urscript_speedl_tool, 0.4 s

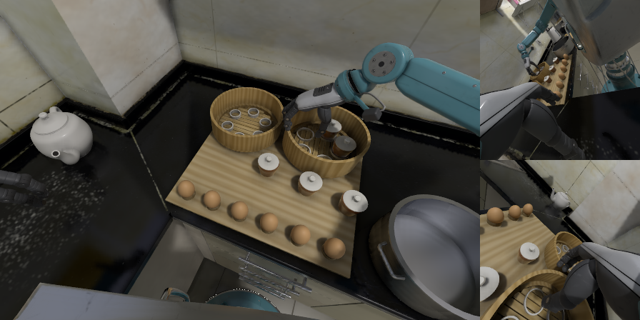R 167 408 393, 1 100 0, -93 0 38, 63, tips 15 7 124, 22 85 125, 4 86 125. L -391 324 138, 0 100 0, -97 0 -26, 96, tips 15 12 123, 21 -106 124, 4 -106 125. Base. Head 6 54. Camera 534, 0 81 58, 100 0 0

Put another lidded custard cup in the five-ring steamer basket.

speedl(in_tool([0.156, 0.113, 0.010, 0.01, 0.00, -0.36]), a=5) # right
rq_move(86) # right
set_thumb([0.000, 0.000, 0.000]) # right
set_index([0.000, 0.000, 0.000]) # right
set_middle([0.000, 0.000, 0.000]) # right
speedl(in_tool([0.000, 0.000, 0.000, 0.00, 0.00, 0.00]), a=5) # left
rq_move(0) # left
set_thumb([0.000, 0.000, 0.000]) # left
set_index([0.000, 0.000, 0.000]) # left
set_middle([0.000, 0.000, 0.000]) # left
set_base([0.000, 0.000, 0.000])
set_head([0.00, 0.00])
